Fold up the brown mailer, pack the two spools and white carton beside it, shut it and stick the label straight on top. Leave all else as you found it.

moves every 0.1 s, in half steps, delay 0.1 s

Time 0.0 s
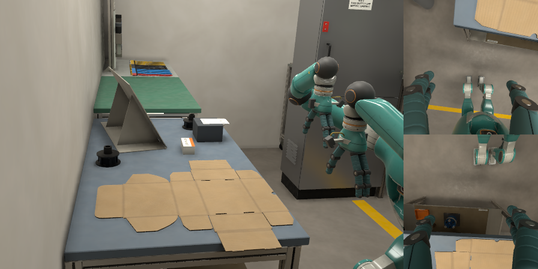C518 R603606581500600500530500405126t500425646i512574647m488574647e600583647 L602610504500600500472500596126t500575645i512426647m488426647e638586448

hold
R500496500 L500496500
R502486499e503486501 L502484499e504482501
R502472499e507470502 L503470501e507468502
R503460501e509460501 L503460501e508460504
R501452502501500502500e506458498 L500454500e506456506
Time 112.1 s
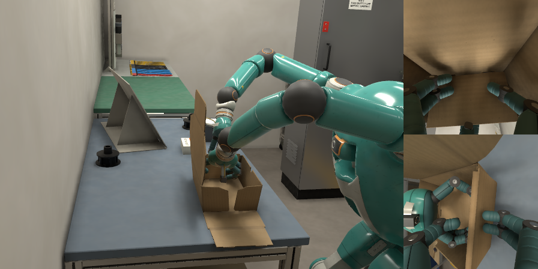C518 R519625560489577437475559577035t500474630i512526630m488527630e565553655 L517632559489573568401489496057t500537636i512461638m488464637e557550466

R505508484 L497484522
R505510482i500495500m500494500 L497484524t500503502m500499502
R504510480m500493500 L497484524t500504502
Ri500494500m500492500 L499484523m500499502
R506508479i500493500m500491500 L499484523t500505502
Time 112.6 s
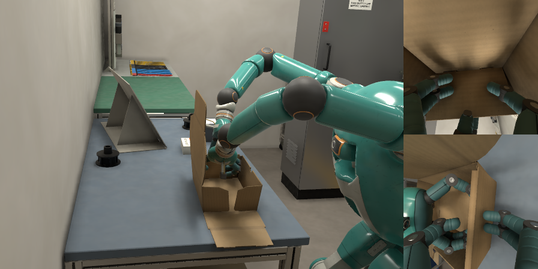C518 R519626560489578438475558578036t500474630i512527630m488528630e565553655 L517630561490573568401489496057t500536636i512462638m488463637e557548468

R506510479m500490500 L497486524t500505502
Ri500492501m500489500 L497486524t500505502m500499502
R506508479 L497486524t500506502
R506510479i500491501m500488500 L497484524
Rm500488499
L498484526t500507502
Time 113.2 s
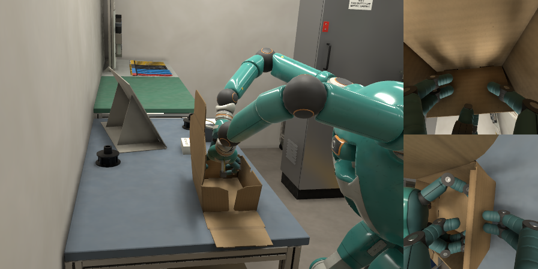C518 R518627560488578438475558578035t500474630i512526630m488527631e565553655 L517629561490573567401490496057t500537637i512462638m488463638e557547468

Rm500489499
hold
R509508476i500493501 Lm500498501
Lt500507501
Lm500497501
Rm500489499 Lt500508501
R508508479 L497496524
R508506481 L497508522
R507504481m500489499 L498518520m500497502
R505504484 L499532515
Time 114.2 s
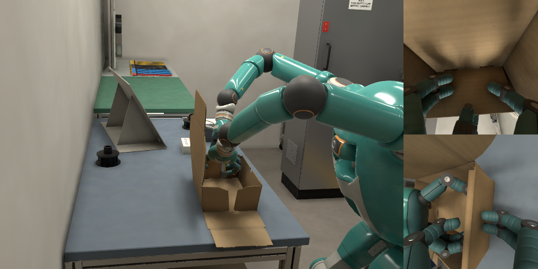C518 R519627561488578438475558578033t500474630i512525630m488526631e565553655 L517629561489573568401489496058t500537636i512462638m488463637e557548468

R506506486 L499540515m500497503
R506506487 L500536515
R505504490 L502524512t500504502
R506502492i500495500m500490498 L501518510t500503502
R504498501499500498500i500496500m500490497 Lt500502502
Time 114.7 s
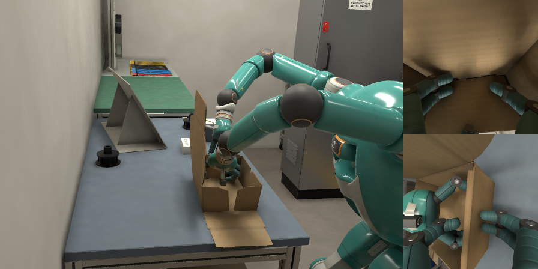C518 R519627561488577438475558577032t500474630i512523631m488524632e565553655 L517635561489571569401489495062t500541636i512462638m488462638e556552467

R502488508506500498500i500496499m500492497 L499518511t500501501
R499460504522504495500t500502500i500498499m500495498 Lt500500501m500499502
R496438501539508492500t500504500i500498499 Li500499502m500499503
R497452499546510492500t500503499i500497499 Lt500498500
R499480498546510494500t500503498i500497499m500498499e476444430 Lm500499502
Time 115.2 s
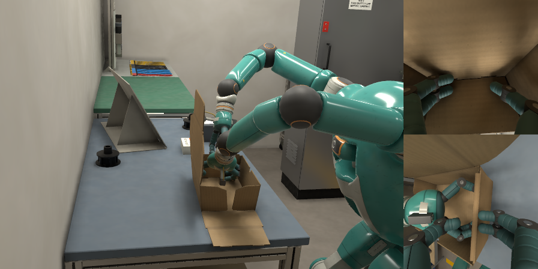C518 R519619563490586451479546586026t500476630i512520631m488519630e565546652 L517635562490572569401490496062t500542638i512464637m488462638e556553468

R498494501545508496500t500503498i500496499m500497499e476450426 Lt500497500i500497503
R499496503539506498500t500503500i500499500m500499500
R501498502525504498500t500503499i500498499m500498499 Lt500499499
Rt500508497i500494497m500494498 Li500496502
Rt500501500i500499500m500500501 Li500495503
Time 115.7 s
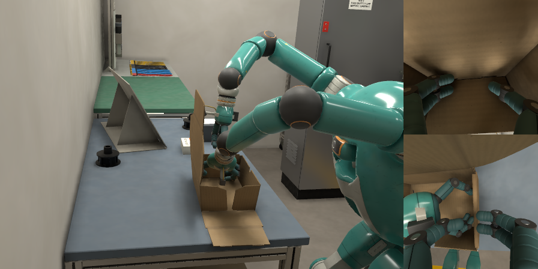C518 R520617563492598485486514598019t500480629i512516630m488516630e559535635 L517635562490572569401490496058t500539638i512464638m488462639e555553468

Rt500500502i500502502m500502502
Rt500497503i500504502 Lm500499501
Li500494503
R496502501m500501500 Lm500499500
Li500493503
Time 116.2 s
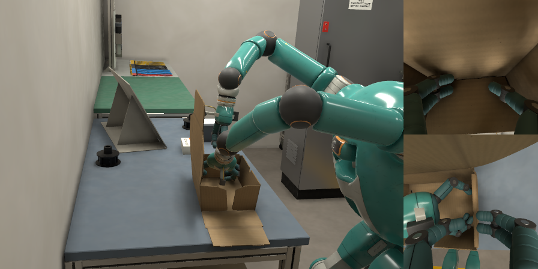C518 R520617563491599486486513598018t500482630i512517630m488517631e559535635 L517635562490572569401490496059t500539637i512464638m488462639e555553468

hold
Li500493503
Li500493503
Li500492503
R499504498499500496500t500506500i500495500m500495500
R501506491496498493500
R502508487495498491500i500495500m500495500
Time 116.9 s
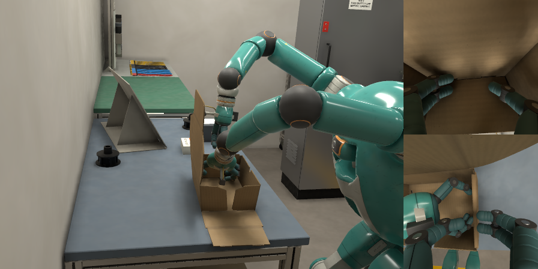C518 R519617563492599485486514598017t500482630i512517630m488517631e559536635 L517635562490572569401490496059t500539637i512463638m488461639e555553468

R504510486495498491500t500501498i500499499m500499499 Li500491504m500501500
R503514491495498491500t500505496i500495497m500495497
R501518496t500500499i500499499m500499499
R498520501t500503499i500496499m500496499 Lm500501500
R499522503t500497502i500502502m500502502
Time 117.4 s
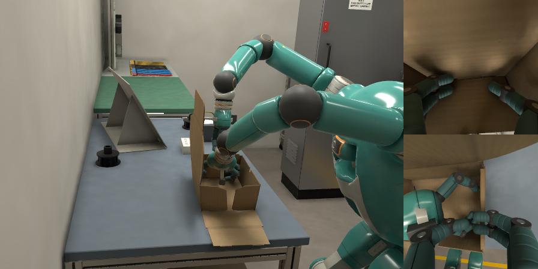C518 R521620560500598481485519597004t500489627i512510629m488510629e556539634 L517635562490572569401490496059t500539637i512463638m488461638e555553468

R499526503t500501500i500499500m500499501 Li500490504
R498530501t500499502i500502503m500503504 L502518506i500490503m500501500
R500534500i500503504 Li500489503m500501500
R499534498t500499501i500505505m500505507
R499536498i500506506m500506508 Li500488503m500501500
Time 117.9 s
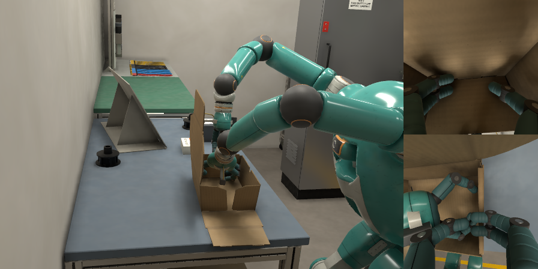C518 R521622561499598481485518597002t500488629i512507626m488507625e556540634 L517635562490572569401489496059t500539637i512464638m488462638e555553468

Ri500507507m500507509
Ri500508508m500508510 Li500487503
Ri500509508m500509510
R499528498i500509509m500510511 Li500486503
R499516498i500510509m500511512
R500502500i500510508m500511511e503496501
